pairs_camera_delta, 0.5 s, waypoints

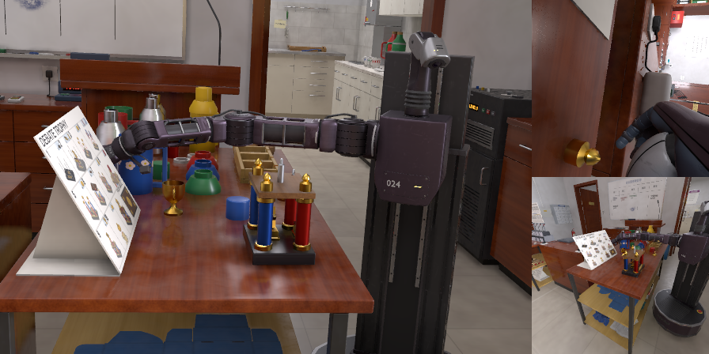R -471 -2 1741, -48 48 73, -79 11 -60, 24, tips 13 14 104, 13 64 105, 5 36 63, -8 34 55, -18 33 50. Base. Camera 1245, 5 -97 -23

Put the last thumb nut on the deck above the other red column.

position x=-3 y=+40 z=+11 rotation rx=-0.1 ry=+0.5 rz=+0.1 grip=+1 thumb thumb_x=+0 thumb_y=+0 thumb_z=+0 index index_x=+0 index_y=+0 index_z=+0 middle middle_x=+0 middle_y=+1 middle_z=+0 little little_x=+0 little_y=+0 little_z=+0 | base forward=+0 left=+0 turn_left=+0.0
